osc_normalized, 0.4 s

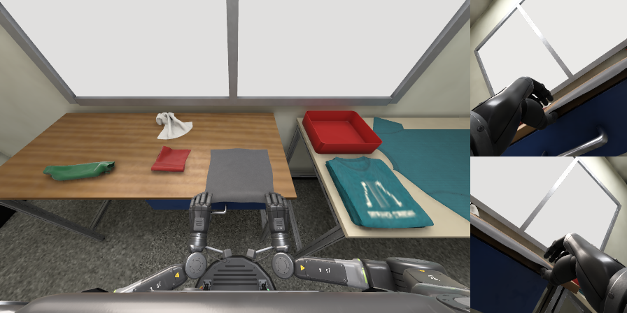R 357 -134 848, 88 3 -47, 47 2 88, 21, tips 15 28 124, 21 64 125, 4 63 126, -13 64 122, -28 65 109. L 358 104 848, 88 -3 -47, -47 2 -88, 23, tips 15 -27 124, 21 -66 125, 4 -64 125, -12 -62 122, -28 -66 109. Base. Head 0 49. Camera 70 0 1445, 66 0 -75, 0 -100 0

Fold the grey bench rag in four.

[0.006, 0.000, 0.034, 0.000, 0.000, 0.000, 0.86, 0.001, 0.029, 0.000, 0.000, -0.039, 0.001, 0.000, -0.046, 0.001, 0.000, -0.039, 0.000, -0.001, -0.040, 0.000, 0.007, -0.002, 0.035, 0.000, 0.000, 0.000, 0.78, -0.003, -0.027, 0.000, 0.000, 0.031, 0.000, 0.000, 0.040, 0.001, 0.000, 0.047, -0.003, 0.002, 0.040, 0.000, 0.000, 0.000, 0.000, 0.000, 0.000]
